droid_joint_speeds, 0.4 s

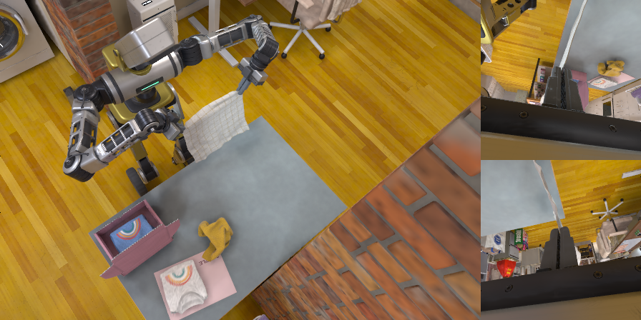R joints 97 32 -61 111 114 -83 -9, 341 2 331, -5 57 -82, -100 -8 0, 2. L joints 112 85 -77 113 134 -97 -44, 317 286 324, 5 -56 -83, 100 9 0, 3. Torso joints 430. Base. Camera 971 -295 1546, -30 30 -90, 57 82 8

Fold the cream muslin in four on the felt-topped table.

[0.00, 0.00, 0.00, 0.00, 0.00, 0.00, 0.00, 1.00, 0.00, 0.00, 0.00, 0.00, 0.00, 0.00, 0.00, 0.95, 0.000, -0.001, 0.000, 0.000]
